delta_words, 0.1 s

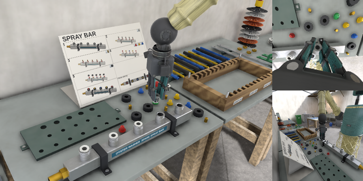R 105 476 776, 0 100 0, 96 0 29, 22. Base. Camera 613, 3 52 85, 100 -6 0

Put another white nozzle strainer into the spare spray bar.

R right 5 up 6 near 26 cw 2 close 3 B500500500
